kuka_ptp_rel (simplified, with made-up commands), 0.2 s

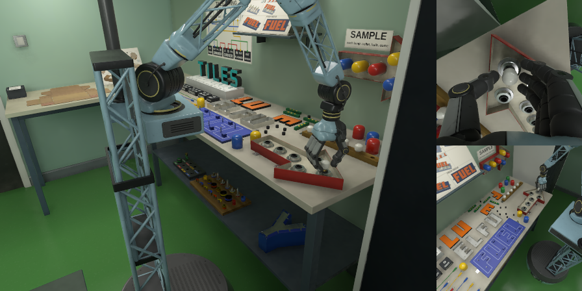R joints 49 44 25 113 -35 31 -160, 589 -291 78, 0 0 -100, -95 33 0, 41, tips 0 -33 176, 30 31 178, 0 31 178, -30 31 178. Torso joints 700. Camera -162 -1074 630, 34 84 -42, 92 -39 -4

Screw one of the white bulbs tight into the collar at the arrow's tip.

GRIP(28.9)
SET_thumb({thumb_x 0.0, thumb_y 7.1, thumb_z 0.1})
SET_index({index_x 0.0, index_y -7.6, index_z 0.1})
SET_middle({middle_x 0.0, middle_y -7.0, middle_z 0.0})
SET_ring({ring_x 0.0, ring_y -7.0, ring_z 0.0})
